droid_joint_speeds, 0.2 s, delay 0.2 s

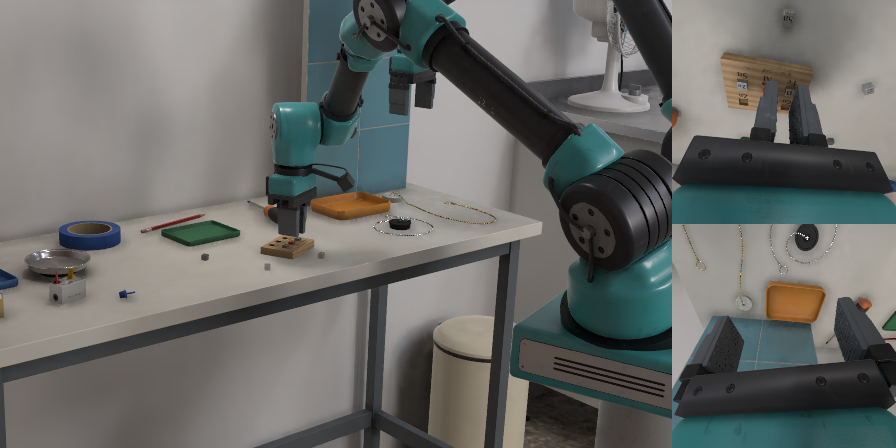R joints -1 31 96 -24 56 15, 636 -337 242, 0 0 -100, 0 100 0, 94. L joints -22 62 84 -26 46 50, 692 -6 51, -1 0 -100, -14 99 0, 16. Camera -407 1624 622, 50 -82 -27, -85 -53 4

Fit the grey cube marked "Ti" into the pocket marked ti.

[0.00, 0.00, 0.00, 0.00, 0.00, 0.00, 0.00, 0.00, 0.00, 0.00, 0.00, 0.00, 0.00, 0.83]
